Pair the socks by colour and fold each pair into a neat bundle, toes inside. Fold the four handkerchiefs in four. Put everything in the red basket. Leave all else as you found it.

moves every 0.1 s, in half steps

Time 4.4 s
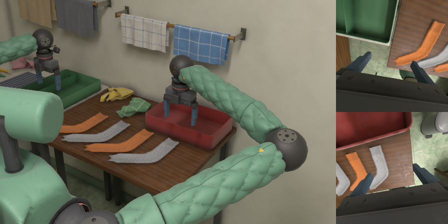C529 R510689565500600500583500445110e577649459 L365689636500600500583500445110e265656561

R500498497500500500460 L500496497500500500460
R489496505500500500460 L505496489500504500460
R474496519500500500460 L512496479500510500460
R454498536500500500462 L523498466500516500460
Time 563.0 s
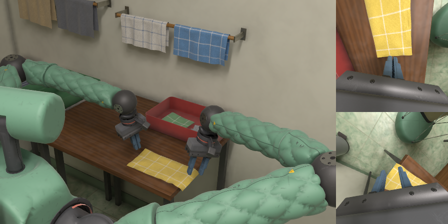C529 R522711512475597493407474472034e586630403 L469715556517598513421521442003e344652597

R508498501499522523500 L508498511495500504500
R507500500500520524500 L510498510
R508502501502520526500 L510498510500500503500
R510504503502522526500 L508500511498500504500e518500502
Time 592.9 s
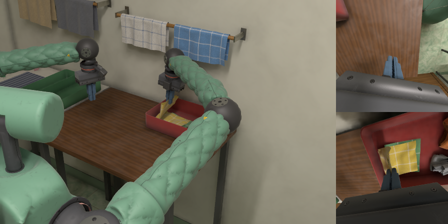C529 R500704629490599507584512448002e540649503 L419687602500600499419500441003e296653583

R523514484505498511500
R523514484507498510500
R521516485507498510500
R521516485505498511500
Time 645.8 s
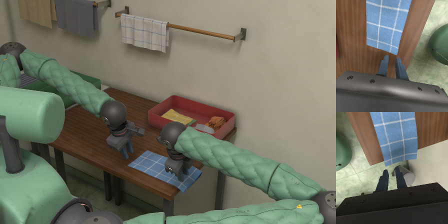C529 R513715512517595527553468579020e593661410 L462716545517595525447531421020e346638594

R503498528514498505500e501508494
R504498536517498507500e501508492
R506494543520498508500e503510488
R507494547524496510500e501516487
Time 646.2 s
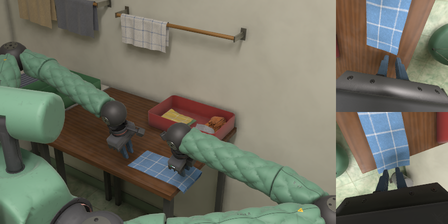C529 R514715521511591540554461575020e594662407 L462716545517595525447531421020e346638594

R508492556529494509500e504518482
R512488561531494509500e503516483
R515482561534494510500e504514478
R518478563537492507500e502518479
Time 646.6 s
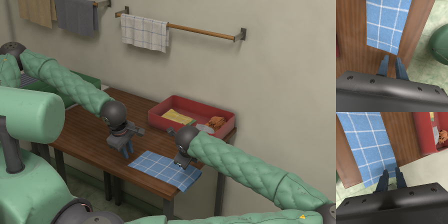C529 R517713533503580560554448567020e594665403 L462716545517595525447531421020e346638594

R520474562539488506500e502520476
R522470558541486505500e503520470
R523466555544484506500e502518469
R522464548544482503500e500520473
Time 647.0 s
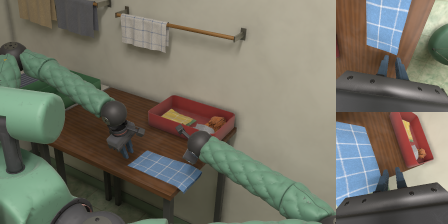C529 R522707545493560580550433555020e595668397 L462716545517595525447531421020e346638594

R521462539544480500500e501520470
R521464529543478498500e499524471
R520466520542476497500e499524468
R517468510540474493500e499518471
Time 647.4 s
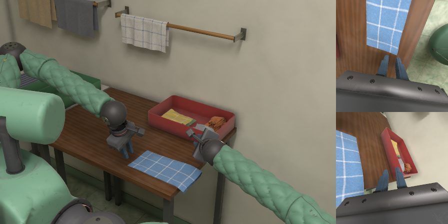C529 R527701551479534592541418539020e595672389 L462716545517595525447531421020e346638594

R513472501537474493500e498516474
R510476490536472491500e497516475 L497496500
R506490478532470489500
R503494470529468486500
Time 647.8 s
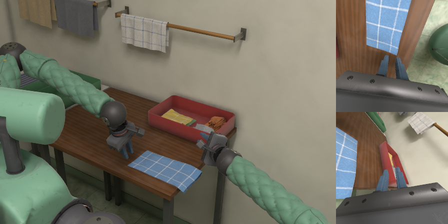C529 R529697549462514591528407525020e594675382 L462716545517595525447530421020e346638594

R501498464527468486500
R500508458524468485500e498516477
R498514452521468488500e498518480
R499522447518468487500e498516480
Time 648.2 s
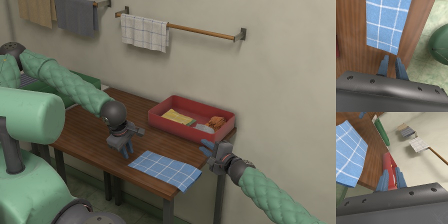C529 R530700540443504582514402514020e593677375 L462716545517595525447531421020e346638594

R499524447515470487500e497512482 Le504504502
R499530444509470486500e495512484
R499528447508472487500
R500530448506474488500
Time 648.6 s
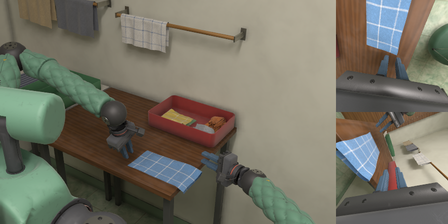C529 R530706528428504569502400508020e592679369 L462716545517595526447531421020e346638594

R502528452505478489500
R501524457503480490500
R502522462503482493500
R499518468503486493500
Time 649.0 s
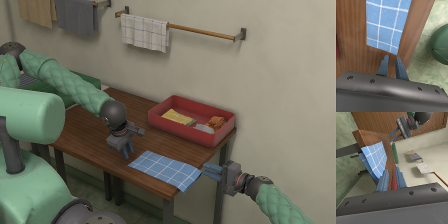C529 R531712520419507559495400506020e591679366 L462716545517595525447531421020e346638594

R500514476501490494500
R499508481500492497500
hold
hold
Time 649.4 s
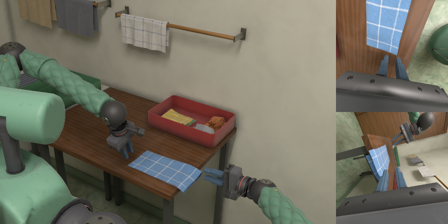C529 R531714517417508555493400505020e591680364 L462716545517595525447531421020e346638594

R497498500
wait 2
R497500500500500500520 L505496506498500501493
R497504500 L513496515495500504500
R496508501501500502500 L523496525492500506500
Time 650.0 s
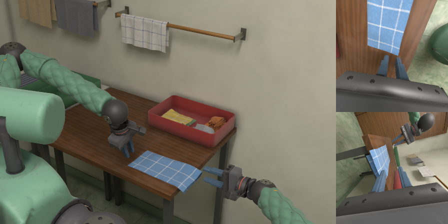C529 R531715517417508555493400505040e591680364 L463715547516596524447529420019e347638594

R496512501502500503500 L529496531489500505500
R496514501 L532496534487500507495
R496516501502500503500 L532496534489500508500
R496516501 L532498534489500508500e531508505
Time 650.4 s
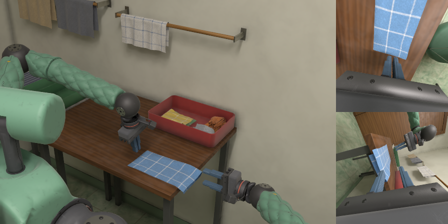C529 R531718517417506555496400503040e591682365 L470715554510598516445519418006e350641595

R496516501502500503500 L532502534487500507500e532510504
R494514502 L530506538487500507500
R492518503502500503500 L529510536490500507500
R491522504504500502500 L526514533492500506504
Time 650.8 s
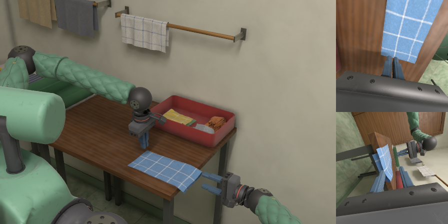C529 R530722517417503555498400502040e591684367 L477717561505600507445509417006e355643596

R491528504502500503500 L523520528494500505504
R489526505502500503500 L514524519497498502504
R488524504 L508522511
R491514501 L504512505502500499497
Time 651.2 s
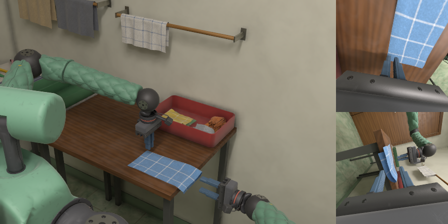C529 R529728519416500555500400500040e592687370 L480721566502600504445505417009e359646597

hold
hold
hold
hold
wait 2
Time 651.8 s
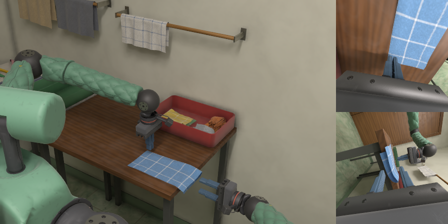C529 R528729519417500555500400500040e592687370 L481722566503600505445505417003e359647597

L494498495497500500540
L492500489497500500540
L487500482498500501540e503500500
L484498477498500501540
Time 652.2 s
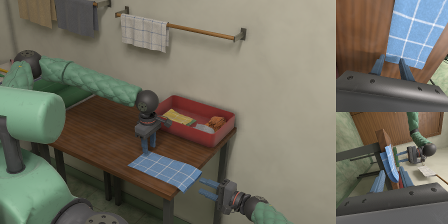C529 R528729519417500555500400500040e592687370 L480723564502600503445504417044e359647597

R497496500 L481498474497500502540
L481500474497500502520
L481500477497500502500
L482500478497500502500
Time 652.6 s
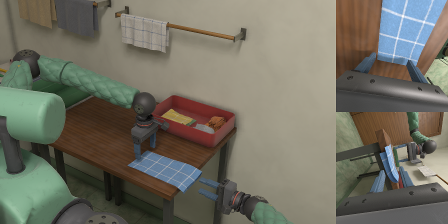C529 R528729519417500555500400500040e592687370 L476723559501600502445502417086e357647597

L486500481
L488500484498500501500
hold
hold
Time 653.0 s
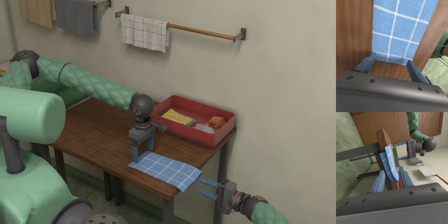C529 R528729519417500555500400500040e592687370 L474723556500600500445500417086e357647597

L497496500
hold
hold
L497498500
hold
hold
L497498500
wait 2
L497500500
L497502500
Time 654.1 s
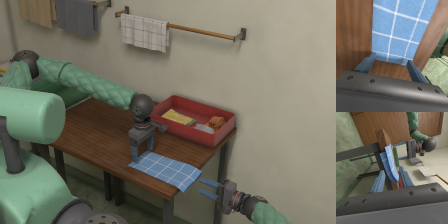C529 R528729519417500555500400500040e592687370 L474724556500600500445500417086e357647597

L497504500
L497506500
L497508500e508504501
L497508500
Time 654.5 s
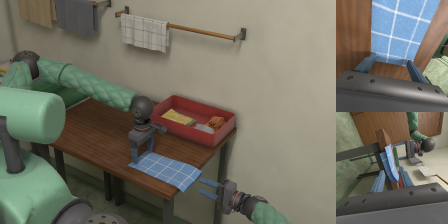C529 R528729519417500555500400500040e592687370 L474726556500600500445500417086e357648597

L499508498
L499508498
L497508500
L497508500
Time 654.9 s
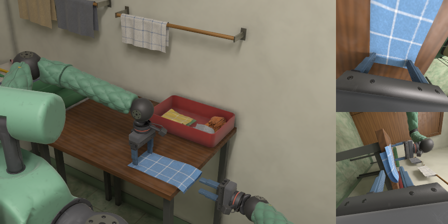C529 R528729519417500555500400500040e592687370 L474728556500600500445500417086e357648597

L497508500
hold
L497498500
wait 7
L496500501
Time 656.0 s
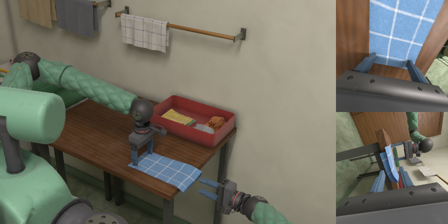C529 R528729519417500555500400500040e592687370 L474728556500600500445500417086e357649597

L494500502
L492500503
L492500503
L492500503
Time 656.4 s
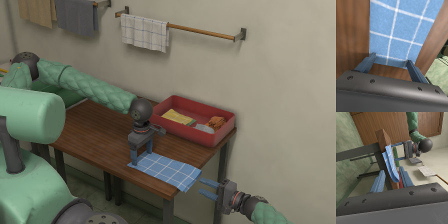C529 R528729519417500555500400500040e592687370 L473728557500600500445500417086e356649597

L492502503
L492502503
L494500502
L494500502
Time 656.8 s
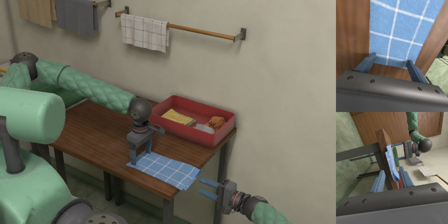C529 R528729519417500555500400500040e592687370 L472728557500600500445500417086e355649597

hold
hold
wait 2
R496496501
R492496503
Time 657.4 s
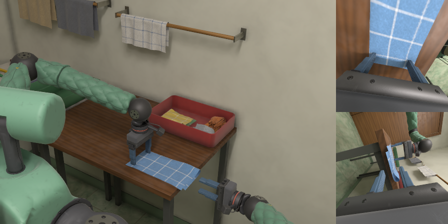C529 R528729519417500555500400500040e592687370 L472728557500600500445500417086e355650597

R489498505
R489498508
R490496507
R489496505
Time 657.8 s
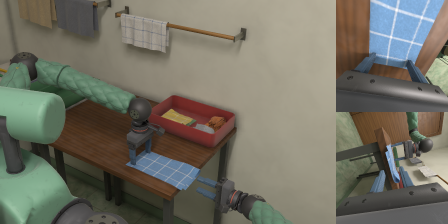C529 R526729520417500555500400500040e592688372 L472728557500600500445500417086e355649597

R489496505
R487496507
R489496505
R489496505
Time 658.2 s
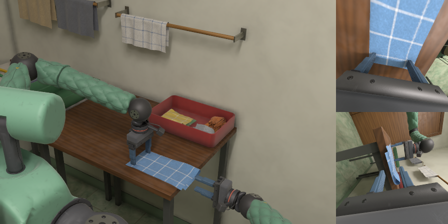C529 R524729522417500555500400500040e592688373 L472728557500600500445500417086e355649597

R489496505
R487496507
R487496507
R487496507
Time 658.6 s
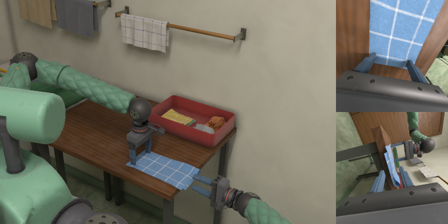C529 R522729523416500555500400500040e593689375 L472728557500600500445500417086e355649597

R489496505
R489496505
R489498505
R489498505
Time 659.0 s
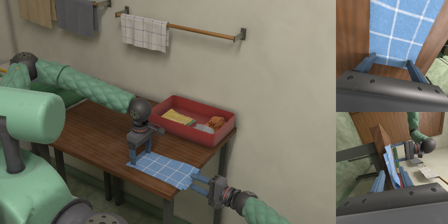C529 R520729524416500555500400500040e593689377 L472728557500600500445500417086e355649597

R489496505
R489496505
R487496507
R487496507
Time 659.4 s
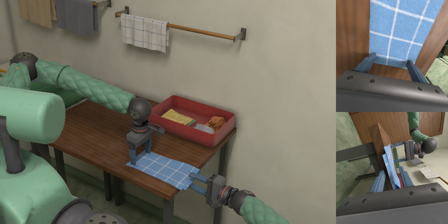C529 R519728526416500555500400500040e593690378 L472728557500600500445500417086e355649597

R489496505
R491496504
R492496503
R494498502
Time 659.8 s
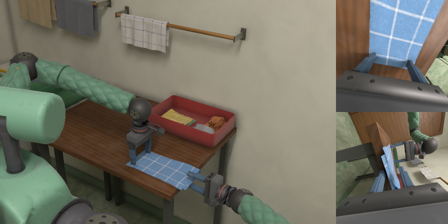C529 R517728527416500555500400500040e593690380 L472728557500600500445500417086e355649597

R496498501
hold
hold
R497496500500500500493
hold
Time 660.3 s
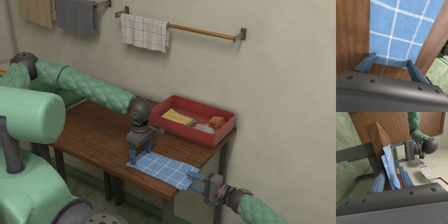C529 R517728527417500555500400500034e593690380 L472728557500600500445500417086e355649597

R497498500500500500493
hold
R499498498500500500493
hold
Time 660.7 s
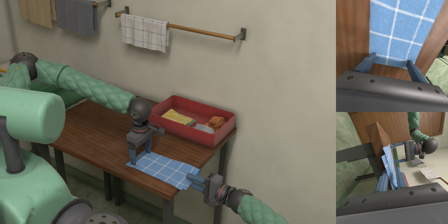C529 R517728527416500555500400500020e593690380 L472728557500600500445500417086e355649597

R497496500500500500493
R497496500
R497498500500500500495
hold
